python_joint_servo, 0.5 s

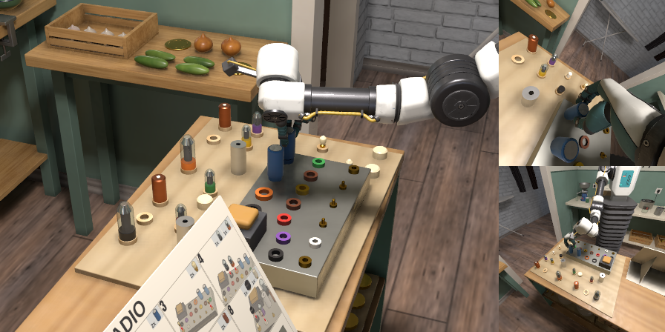R joints 43 9 47 -29 -101 106, 523 -419 123, 1 0 -100, -43 -90 0, 24, tips 12 26 124, 24 65 125, 6 65 125, -10 43 56, -22 42 51. Torso joints 458. Base. Camera 636 896 882, -2 -84 -53, -100 3 0
arm.servo_j([0.755, 0.151, 0.814, -0.511, -1.769, 1.850])
arm.gripper.move(0.024)
arm.move_thumb(0.012, 0.026, 0.124)
arm.move_index(0.024, 0.065, 0.125)
arm.move_middle(0.006, 0.065, 0.125)
arm.move_ring(-0.010, 0.043, 0.056)
arm.move_little(-0.022, 0.042, 0.051)
torso.move(0.458)
base.move(0.000, 0.000, 0.000)

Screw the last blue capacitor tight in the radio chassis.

arm.servo_j([0.965, 0.156, 0.435, -0.437, -1.783, 2.163])
arm.move_thumb(0.012, 0.024, 0.124)
arm.move_index(0.024, 0.066, 0.126)
arm.move_middle(0.006, 0.067, 0.125)
arm.move_ring(-0.011, 0.043, 0.056)
arm.move_little(-0.021, 0.041, 0.051)
